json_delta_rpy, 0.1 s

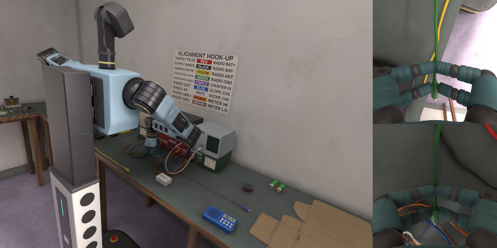R 330 23 811, 0 0 -100, 89 46 0, 0, tips 19 -5 107, 19 6 107, -19 11 107, -19 -11 107. L 169 446 831, 0 0 -100, -97 -26 0, 0, tips 19 5 108, 19 -6 107, -19 -11 108, -19 11 108. Base. Camera -402 -761 1403, 76 57 -32, 62 -78 10

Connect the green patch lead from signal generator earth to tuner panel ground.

{"right": {"position": {"x": -7.9, "y": 0.1, "z": 5.0}, "thumb": {"thumb_x": 0.0, "thumb_y": 0.0, "thumb_z": -1.0}, "index": {"index_x": 0.0, "index_y": 0.0, "index_z": -1.0}, "ring": {"ring_x": 0.0, "ring_y": 0.0, "ring_z": -0.9}}, "left": {"position": {"x": -3.0, "y": 0.0, "z": 0.0}}}
